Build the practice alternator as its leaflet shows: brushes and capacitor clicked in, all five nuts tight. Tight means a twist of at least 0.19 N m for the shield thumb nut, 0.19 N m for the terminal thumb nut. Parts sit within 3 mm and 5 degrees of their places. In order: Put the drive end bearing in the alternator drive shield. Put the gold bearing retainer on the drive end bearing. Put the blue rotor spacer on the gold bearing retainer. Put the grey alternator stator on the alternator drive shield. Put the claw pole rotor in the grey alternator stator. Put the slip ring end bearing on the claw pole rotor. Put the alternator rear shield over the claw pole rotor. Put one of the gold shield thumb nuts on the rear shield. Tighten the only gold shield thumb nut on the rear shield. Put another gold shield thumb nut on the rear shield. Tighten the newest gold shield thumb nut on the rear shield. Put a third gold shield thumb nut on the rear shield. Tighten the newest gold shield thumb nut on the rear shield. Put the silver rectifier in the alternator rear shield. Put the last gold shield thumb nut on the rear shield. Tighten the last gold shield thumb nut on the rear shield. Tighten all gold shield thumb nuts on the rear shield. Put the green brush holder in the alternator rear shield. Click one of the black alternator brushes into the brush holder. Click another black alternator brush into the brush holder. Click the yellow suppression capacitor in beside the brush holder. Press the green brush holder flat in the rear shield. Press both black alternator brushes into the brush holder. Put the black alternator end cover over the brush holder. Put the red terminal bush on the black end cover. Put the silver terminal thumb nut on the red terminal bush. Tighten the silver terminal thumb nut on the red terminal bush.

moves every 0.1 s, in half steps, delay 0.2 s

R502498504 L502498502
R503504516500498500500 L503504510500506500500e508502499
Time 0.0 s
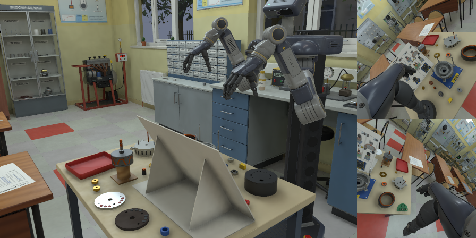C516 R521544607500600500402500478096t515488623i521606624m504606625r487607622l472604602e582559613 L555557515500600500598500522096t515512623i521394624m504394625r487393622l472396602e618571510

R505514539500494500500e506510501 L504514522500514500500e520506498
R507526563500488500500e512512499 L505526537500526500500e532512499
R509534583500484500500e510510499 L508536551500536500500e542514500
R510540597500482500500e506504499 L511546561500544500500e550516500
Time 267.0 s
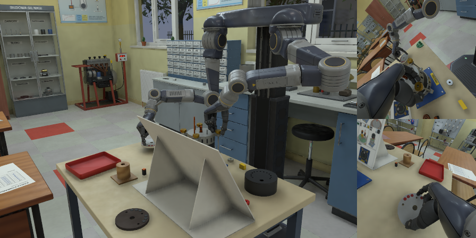C516 R462624583528592473430500428054t515501625i516593626m507545563r490543556l478541551e540585629 L536595527501600499566498425030t515476625i524431625m506431624r490460566l478460559e623535483

L500502502500500500500t500491500i500508500m500509500
L500500502500506500500t501489496i499504498m500502498r500500499
L502502500498508500500t503475490i497509495m500505496r500500497l501500498
L502500502500508500500t504469486i497513494m499508494
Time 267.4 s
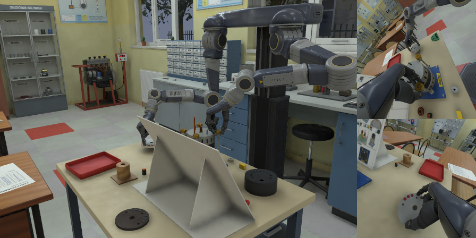C516 R462624583528592473430500428054t515501625i516593626m507545563r490543556l478541551e540585629 L536595528500600499583500444017t515471626i525438626m506440626r490460566l478460559e628534484

L500500502500524498500t504469486i497516494m499510495r500500497l501499497
L500498504500548498500t504469485i497518493m500511495r500500497
L500498504500562500500i497519493r500500497l500500498
L500498504500566500500t501469486m500509496r500500497l500500498
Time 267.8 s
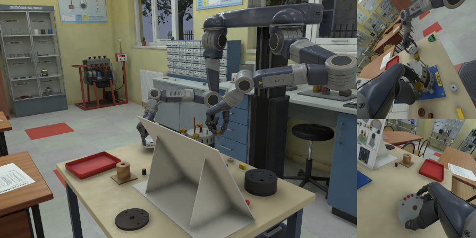C516 R463624583528592473430500428054t515501625i516593626m507545563r490543556l478541551e540585629 L536595527501600499578499437014t516467624i524436625m505440623r490460563l479460557e626534484

L501498506500566498500i498521492r500500497l500500498
L503498506500568498500t496469486m500506497l500499498e433492488
L503498506500568500500t494470486r500499498l500499498
L503498506500568498500t491471486r500499498l500499498
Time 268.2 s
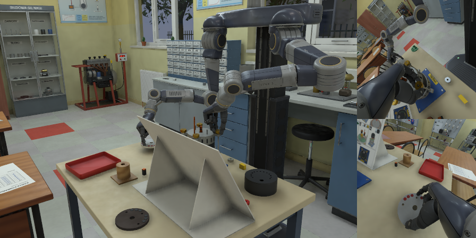C516 R462624583528592473430500428054t515501625i516593626m507545563r490543556l478541551e540585629 L535595527500600499540499409013t522466624i523435625m505443623r490460559l479460554e616534481

L505498506500568498500t488471486m501502499l500499498
L508496505498568498500t485472486i498523491r500499499e428486500
L510496505498568498500t482473487m501498501e430480502
L510496503500570498500t479474487i498525490r500499499e427482508
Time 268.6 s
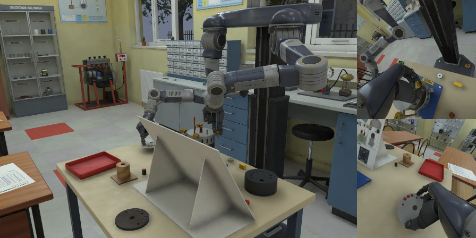C516 R462624583528592473430500428054t515501625i516593626m507545563r490543556l478541551e540586630 L535595527500600499486499401007t530463622i522434626m505448621r490459557l478458551e598532480

L512496501500552498500m501495502r499499499
L514496501498526498500t491471486i498529489m501497501r499499499
Lt513480491i499521493m499510495
L501500486t511490496m499516492r500499500
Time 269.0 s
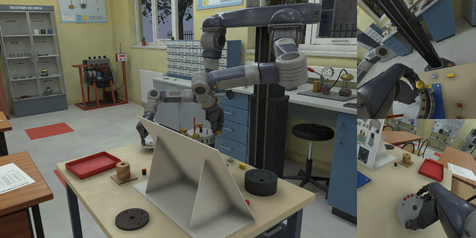C516 R462624584528592473430500428054t515501625i516593626m507545563r490543556l478541551e540585630 L535595529501600500448501415000t506449616i523440624m506441624r490458556l478458551e588530482

L498502496500500500500t510492498i494510497m499516493
Li496511496
Lt508491497i497512496m497517493
L499502494t508491496i498513495
